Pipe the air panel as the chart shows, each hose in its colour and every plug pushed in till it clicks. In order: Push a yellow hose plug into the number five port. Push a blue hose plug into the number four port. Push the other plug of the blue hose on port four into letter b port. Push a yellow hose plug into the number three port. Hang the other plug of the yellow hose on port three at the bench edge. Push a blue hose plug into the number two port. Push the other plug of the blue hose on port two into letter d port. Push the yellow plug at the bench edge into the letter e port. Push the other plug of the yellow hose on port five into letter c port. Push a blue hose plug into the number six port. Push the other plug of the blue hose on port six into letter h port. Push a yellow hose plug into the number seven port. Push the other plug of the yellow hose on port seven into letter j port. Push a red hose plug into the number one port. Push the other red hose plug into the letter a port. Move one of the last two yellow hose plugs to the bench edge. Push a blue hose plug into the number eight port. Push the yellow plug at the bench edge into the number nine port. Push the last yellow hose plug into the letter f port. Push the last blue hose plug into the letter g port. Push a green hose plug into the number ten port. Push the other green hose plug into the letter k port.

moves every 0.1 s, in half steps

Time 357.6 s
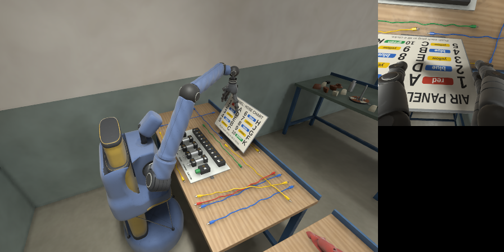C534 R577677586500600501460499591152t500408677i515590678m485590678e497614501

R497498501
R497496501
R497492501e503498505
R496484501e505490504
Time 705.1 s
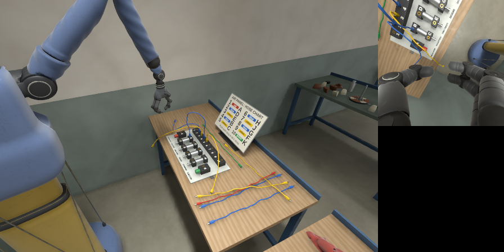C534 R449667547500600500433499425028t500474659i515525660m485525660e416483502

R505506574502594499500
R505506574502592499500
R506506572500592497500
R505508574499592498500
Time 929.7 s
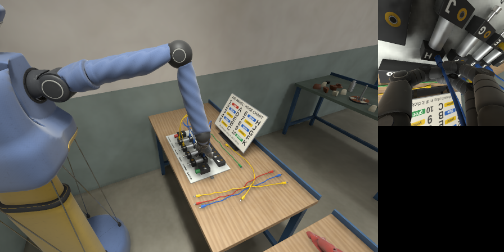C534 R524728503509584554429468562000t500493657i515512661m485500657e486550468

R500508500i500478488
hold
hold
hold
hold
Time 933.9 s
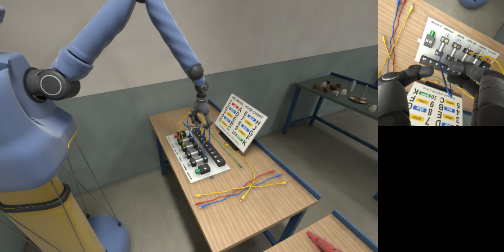C534 R516666496500600500430500571029t500473659i515525660m485525660e447487498

hold
R498496495
R498496495
hold
hold
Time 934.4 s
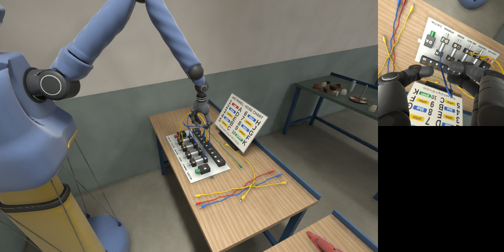C534 R516666496500600500430500571029t500473659i515525660m485525660e447487498

R497510483
R497526463500502500500
R499544442500506500500
R500558429500508500500e551554480
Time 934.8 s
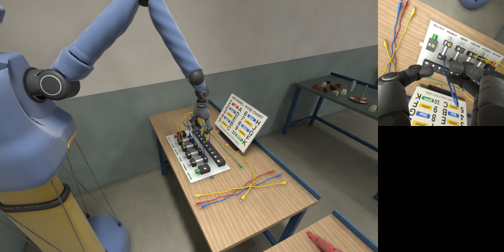C534 R516673488500600500432500573029t500473659i515525660m485525660e451491495

R500574411500512500500e562568476
R499584400500516500500e569578466
R499590394501518498500e571584456
R500592392499518497500e570590455
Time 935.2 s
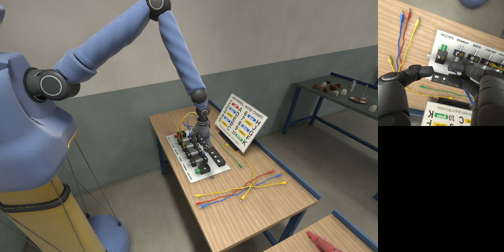C534 R516691467499600500441499580029t500473659i515525660m485525660e463504489

R498592391499520497500e565596456
R498590393499520497500e563602457
R499592394499518497500e559608455
R500590396499516497500e555610459
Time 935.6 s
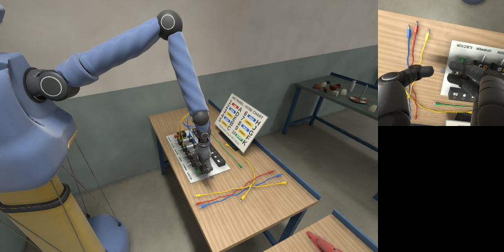C534 R517711446500600500452500588029t500473659i515525660m485525660e475523480

R498582411500514500500
R499566427500510500500
R498550448
R497536468499502497500
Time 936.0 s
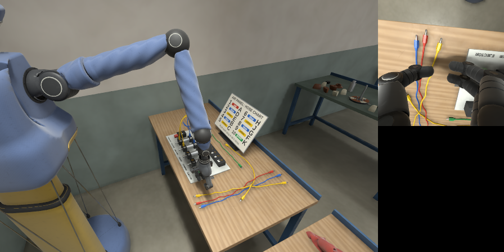C534 R517724433499600500457499590029t500473659i515525660m485525660e482540474

R496516485
hold
R498496499
hold
hold
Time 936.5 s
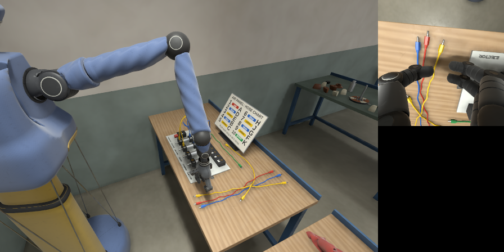C534 R517727431500600500458500591029t500473659i515525660m485525660e483542473

hold
R499498502
hold
R499498502
hold
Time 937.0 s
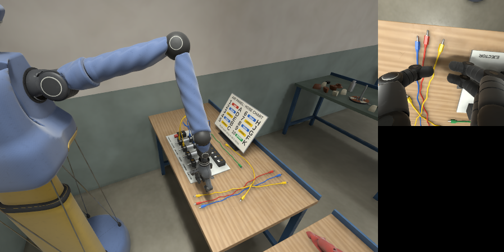C534 R517727431500600500458500591029t500473659i515525660m485525660e483542473

hold
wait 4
R489510495
R480526491500498500500
R472544485500496500500
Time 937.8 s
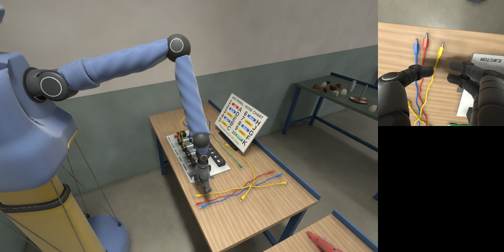C534 R515731430500600500457500590029t500473659i515525660m485525660e484545473

R472554485500496500500
R477560487501496498500
R484560492501496498500
R489548495500496500500
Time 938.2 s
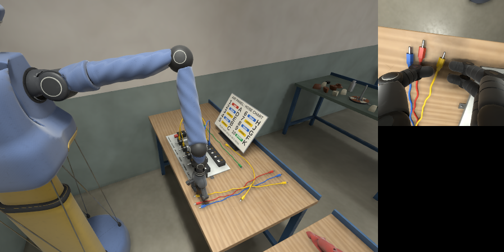C534 R511743428500600500454500589029t500473659i515525660m485525660e486556470

R496532498500498500500
R498518499
R497510501
R496504500
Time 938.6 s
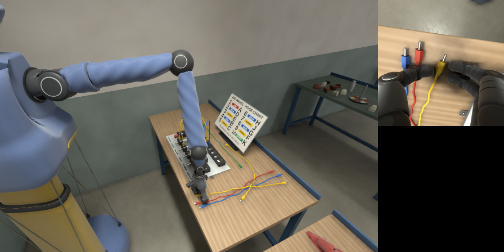C534 R511747428500600500454500589029t500473659i515525660m485524660e487560469

hold
hold
Rt500505500i500495501m500496501
hold
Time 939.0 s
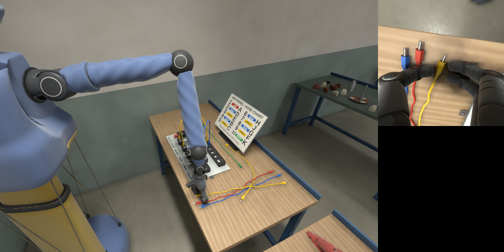C534 R511747428500600500454500589027t500474659i515524660m485524660e487560469

Rm500495500
Rt500504500i500495500m500495500
Ri500495500m500495500
Rt500504500i500495500m500495500
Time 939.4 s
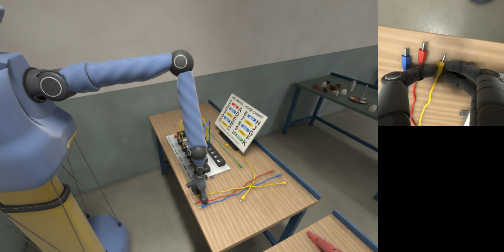C534 R511747428500600500454500589017t500478659i515518660m485518660e487560469

Rt500499500i500501500m500495500
Rm500495500
Ri500502500m500495500
Rm500496501
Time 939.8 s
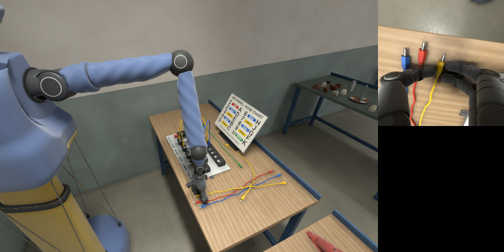C534 R511747428500600500454500589014t500478658i515518659m485512659e487560469

Rm500496501
Rm500496501
Rm500496500
Rm500495500
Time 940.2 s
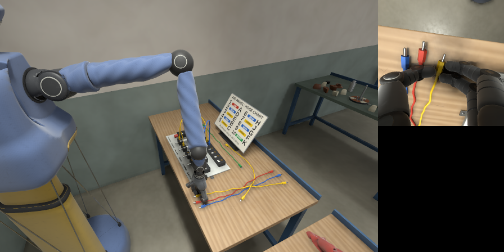C534 R511747428500600500454500589012t500478658i515518659m485507660e487560469

Rt500502500m500501500
Rt500506498i500497499m500499499
Rt500509497i500494498m500496498
Rt500510496i500493498m500494497
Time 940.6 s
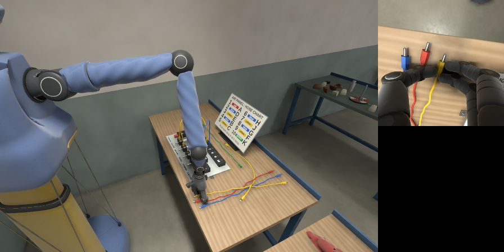C534 R511747428500600500454500589009t500480658i515517659m485506659e487561469

Rt500509496i500493498
Rt500509496m500493497
hold
Rt500507498i500495499m500495498
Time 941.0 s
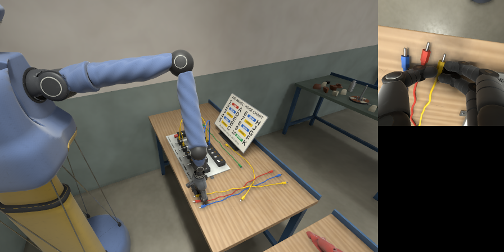C534 R511747428500600500454500589007t500481658i515516659m485505659e487560469

Rt500504499i500497499m500497499
hold
hold
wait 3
R497500501
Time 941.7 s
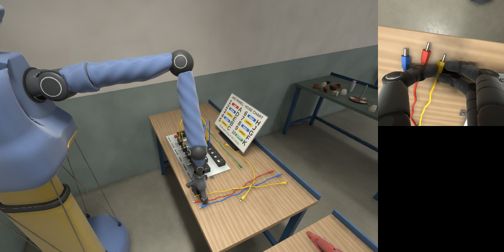C534 R511747428500600500454500589007t500481658i515517660m485505660e487560469

R497494501
R496488500
R496482498
R496482498
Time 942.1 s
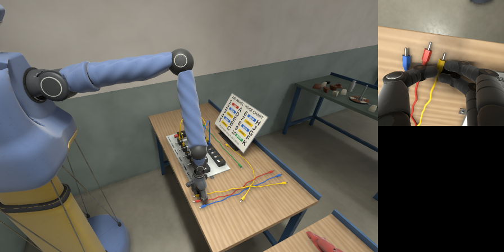C534 R511746428500600500454500589005t500482658i515516659m485505660e487559470

R498486499t500504499
Ri500497499m500496498
Rt500504498i500496499
hold
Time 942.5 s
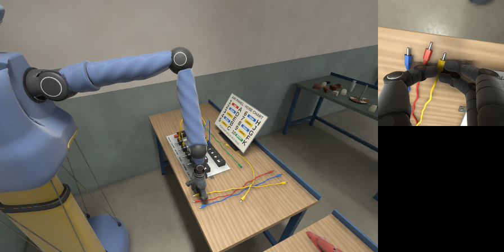C534 R510744428500600500454500589005t500483658i515516660m485505660e487558470

R496494498t500506497i500495498m500494497
R485484495i500495498
R473470492t500507497i500494498m500494497
R458454487
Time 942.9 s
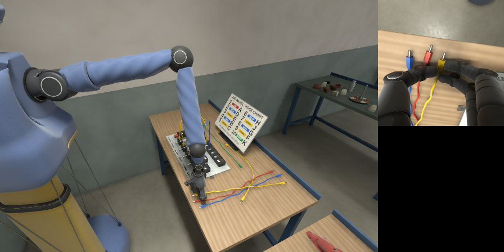C534 R508741427500600500454500589004t500483658i515515660m485504660e486555471

R445442481m500494497
R434428476
R427418472t500507496i500494497m500493496
R427412472
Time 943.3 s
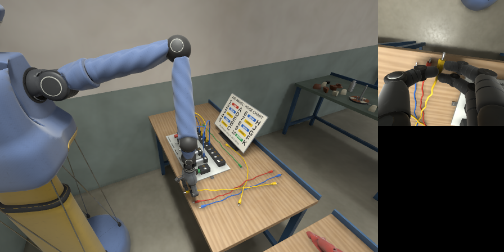C534 R496728422501600500454500589003t500483659i515515660m485504660e484544473

R431408472t500508496i500493497m500492496
R437404475t500509495
R444402478501492503500t500510494i500492496m500492495
R456402481501476503500
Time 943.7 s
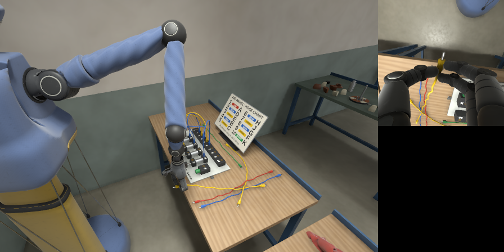C534 R483708417501600500452501588003t500483659i515514660m485503661e479530478

R465404486501458503500
R475406488501448503500
R481410489499442502500
R486412491500438500500
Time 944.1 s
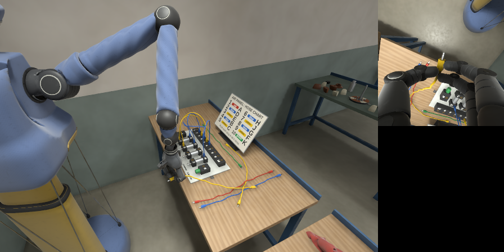C534 R477689415500600500425500566003t500483659i515514660m485503660e472518484

R489414495502434501500
R491416496501432503500e471466537
R494416495499430502500
R495418496500430500500
